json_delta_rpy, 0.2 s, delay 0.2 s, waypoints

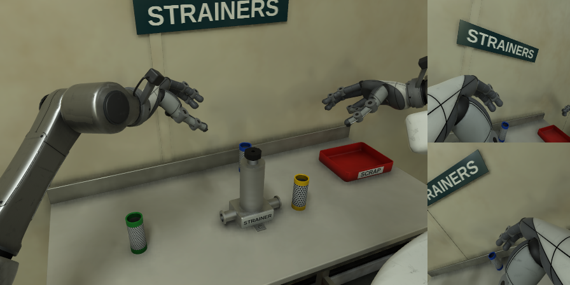R 477 -217 255, 31 82 -48, 94 -35 1, 83, tips 10 1 134, 25 100 136, 6 100 135, -11 43 71. L 544 121 304, -8 -81 -59, -93 27 -25, 64, tips 12 -11 134, 26 -91 135, 6 -91 135, -11 -43 72. Base. Camera -29 402 574, 77 -42 -47, -49 -87 -2

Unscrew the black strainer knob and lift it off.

{"right": {"position": {"x": -7.8, "y": 5.1, "z": -15.6}, "rotation": {"roll": -11.8, "pitch": 4.5, "yaw": 1.7}, "thumb": {"thumb_x": -0.4, "thumb_y": 0.0, "thumb_z": -0.1}, "index": {"index_x": 0.0, "index_y": 0.1, "index_z": 0.0}, "middle": {"middle_x": 0.0, "middle_y": 0.2, "middle_z": 0.0}, "ring": {"ring_x": 0.7, "ring_y": 0.0, "ring_z": 0.1}}, "left": {"position": {"x": -11.7, "y": -67.5, "z": -30.7}, "rotation": {"roll": 24.4, "pitch": -2.6, "yaw": -9.5}, "grip": 0.62, "thumb": {"thumb_x": -0.2, "thumb_y": 0.6, "thumb_z": 0.0}, "index": {"index_x": 0.0, "index_y": -0.2, "index_z": 0.0}, "middle": {"middle_x": 0.1, "middle_y": -0.5, "middle_z": 0.0}, "ring": {"ring_x": 0.0, "ring_y": 0.3, "ring_z": -0.5}}, "base": {"forward": 0.5, "left": -0.3, "turn_left": 0.0}}
